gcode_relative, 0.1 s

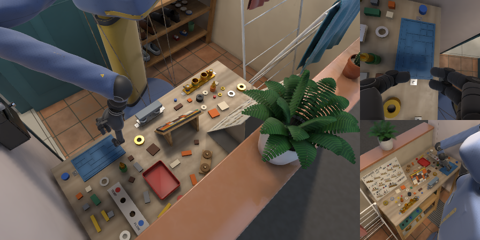R 232 -751 81, -26 -26 -93, -89 44 12, 41, tips 0 -32 159, 15 31 160, -15 31 160. Base. Camera 721 -1112 1009, -19 51 -84, 93 36 1

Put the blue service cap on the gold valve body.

G91 G1 X-8.5 Y-17.5 Z-0.3 A-0.6 B0.4 C0.0 S40.2
